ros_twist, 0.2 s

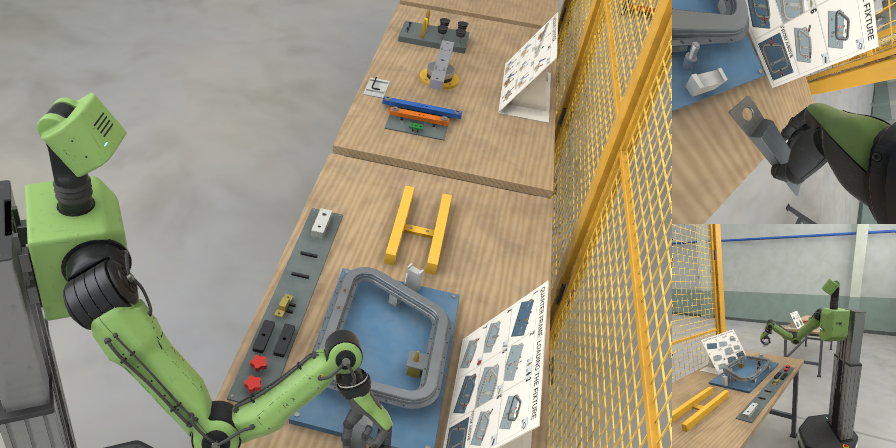R 501 -424 132, -40 -34 -85, 89 -36 -27, 30, tips 15 24 124, 23 70 125, 6 68 125, -10 43 56. Base. Camera 80 -1173 1403, 30 71 -63, 94 -33 8

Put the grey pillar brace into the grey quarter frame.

twist: {linear: {x: 0.066, y: 0.099, z: -0.009}, angular: {x: 0.13, y: 0.04, z: 0.48}}
gripper: {position: 0.015}
thumb: {thumb_x: 0.000, thumb_y: 0.000, thumb_z: 0.000}
index: {index_x: 0.000, index_y: 0.000, index_z: 0.000}
middle: {middle_x: 0.000, middle_y: 0.000, middle_z: 0.000}
ring: {ring_x: 0.000, ring_y: 0.000, ring_z: 0.000}
cmd_vel: {linear: {x: 0.000, y: 0.000}, angular: {z: 0.00}}
